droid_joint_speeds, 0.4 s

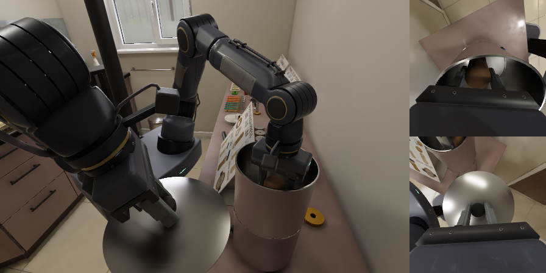R joints 26 11 34 88 -8 72 125, 468 -218 1202, 18 33 -93, 88 -48 0, 31. L joints -42 50 -33 69 6 72 107, 543 31 1075, 0 0 -100, -100 -3 0, 51. Torso joints 581. Base. Camera 651 -326 1445, -57 64 -52, 76 64 -5

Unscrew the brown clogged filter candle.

[0.00, 0.00, 0.00, -0.01, 0.00, 0.01, 0.00, 1.00, -0.20, 0.12, -0.42, 0.00, 0.35, 0.04, 1.37, 0.63, -0.002, 0.000, 0.000, 0.000]
